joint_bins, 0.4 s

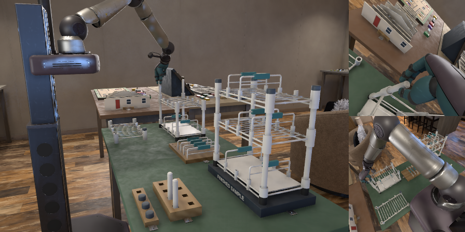R joints -22 61 6 73 -133 -42 73, 538 360 300, 2 1 -100, -12 99 1, 10, tips 15 32 125, 24 56 126, 7 58 126, -10 43 56, -22 42 51. Torso joints 887. Base. Camera 83 -1282 481, 31 92 -23, 95 -32 -1

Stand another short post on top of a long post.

129 116 126 136 128 124 131 83 128 121 128 128 138 127 128 137 128 128 127 132 129 126 130 128 128 128 128
